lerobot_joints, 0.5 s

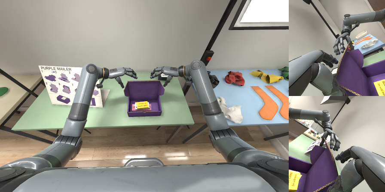R joints 24 26 -3 101 82 -75 -43, 593 -109 224, 12 49 -87, 32 81 50, 92, tips 17 -6 124, 28 100 125, 6 104 125, -17 101 121. L joints 22 21 -4 104 75 -75 -40, 589 89 224, 14 -48 -87, -35 80 -49, 93, tips 17 8 123, 29 -102 125, 6 -103 125, -18 -102 121. Torso joints 653. Base. Head -1 52. Camera 125 -2 661, 62 -2 -79, -2 -100 0
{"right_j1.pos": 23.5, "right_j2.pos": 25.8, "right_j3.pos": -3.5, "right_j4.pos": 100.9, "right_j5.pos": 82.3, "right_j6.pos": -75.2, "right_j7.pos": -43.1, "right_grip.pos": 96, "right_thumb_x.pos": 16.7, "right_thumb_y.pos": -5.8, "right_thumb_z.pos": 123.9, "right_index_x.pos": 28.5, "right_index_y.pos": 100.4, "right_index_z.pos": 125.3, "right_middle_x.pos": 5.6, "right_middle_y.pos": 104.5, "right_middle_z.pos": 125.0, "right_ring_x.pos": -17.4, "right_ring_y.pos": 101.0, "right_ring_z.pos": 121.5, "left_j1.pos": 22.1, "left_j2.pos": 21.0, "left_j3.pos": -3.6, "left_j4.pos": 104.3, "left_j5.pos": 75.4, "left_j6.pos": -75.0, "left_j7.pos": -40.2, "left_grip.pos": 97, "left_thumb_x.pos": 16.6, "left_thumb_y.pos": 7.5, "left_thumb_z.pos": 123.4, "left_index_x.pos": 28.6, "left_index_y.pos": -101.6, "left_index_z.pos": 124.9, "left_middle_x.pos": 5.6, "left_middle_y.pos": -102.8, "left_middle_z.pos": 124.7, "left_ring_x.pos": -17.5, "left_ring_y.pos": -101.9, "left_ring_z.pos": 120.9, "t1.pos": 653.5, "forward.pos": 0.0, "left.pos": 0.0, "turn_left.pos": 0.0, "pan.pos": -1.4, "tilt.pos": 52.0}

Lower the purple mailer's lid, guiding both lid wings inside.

{"right_j1.pos": 17.4, "right_j2.pos": 24.0, "right_j3.pos": -4.9, "right_j4.pos": 108.9, "right_j5.pos": 73.6, "right_j6.pos": -67.7, "right_j7.pos": -35.7, "right_grip.pos": 85, "right_thumb_x.pos": 16.6, "right_thumb_y.pos": -0.6, "right_thumb_z.pos": 123.4, "right_index_x.pos": 28.0, "right_index_y.pos": 96.4, "right_index_z.pos": 124.5, "right_middle_x.pos": 5.6, "right_middle_y.pos": 95.9, "right_middle_z.pos": 124.8, "right_ring_x.pos": -17.2, "right_ring_y.pos": 94.4, "right_ring_z.pos": 121.4, "left_j1.pos": 16.6, "left_j2.pos": 18.7, "left_j3.pos": -5.5, "left_j4.pos": 110.8, "left_j5.pos": 66.9, "left_j6.pos": -68.6, "left_j7.pos": -33.7, "left_grip.pos": 87, "left_thumb_x.pos": 16.7, "left_thumb_y.pos": 2.9, "left_thumb_z.pos": 123.7, "left_index_x.pos": 28.3, "left_index_y.pos": -96.3, "left_index_z.pos": 124.9, "left_middle_x.pos": 5.6, "left_middle_y.pos": -95.8, "left_middle_z.pos": 124.8, "left_ring_x.pos": -17.3, "left_ring_y.pos": -94.4, "left_ring_z.pos": 120.8, "t1.pos": 653.5, "forward.pos": 0.0, "left.pos": 0.0, "turn_left.pos": 0.0, "pan.pos": -1.6, "tilt.pos": 52.0}
